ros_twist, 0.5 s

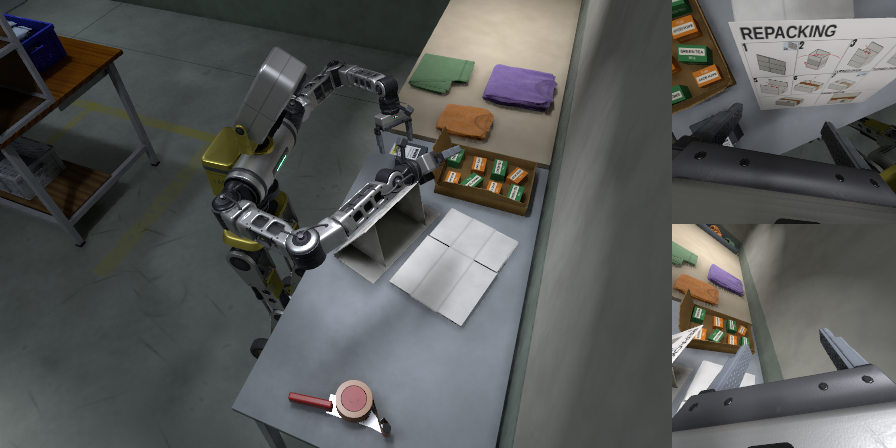R 593 89 492, 58 80 -15, 53 -24 81, 95. L 406 314 307, 27 -22 -94, -64 -77 0, 110. Base. Camera 645 -933 1411, -23 59 -77, 95 32 -4

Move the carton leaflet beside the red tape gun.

right_twist: {linear: {x: -0.018, y: -0.007, z: -0.176}, angular: {x: 0.07, y: 1.16, z: -0.15}}
right_gripper: {position: 0.092}
left_twist: {linear: {x: 0.000, y: 0.000, z: 0.000}, angular: {x: 0.00, y: 0.00, z: 0.00}}
left_gripper: {position: 0.110}
cmd_vel: {linear: {x: 0.000, y: 0.000}, angular: {z: 0.000}}
